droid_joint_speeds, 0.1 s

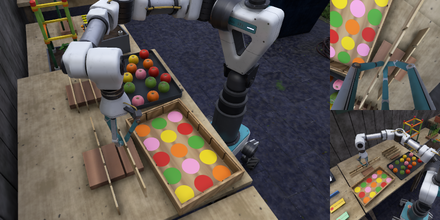R joints 110 19 -99 64 -78 90 -116, 668 -30 113, 0 0 -100, 93 -36 0, 1, tips 0 -9 199, 5 3 198, -3 3 198. Torso joints 240. Base. Camera 908 401 736, -50 -50 -71, -71 70 1

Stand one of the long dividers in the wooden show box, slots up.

[0.05, 0.01, 0.06, 0.66, 0.02, -0.07, 0.53, 0.93, 0.000, 0.000, 0.000, 0.000, 0.000, 0.000, 0.000, 0.000, 0.000, 0.001, 0.000, 0.000, 0.00]
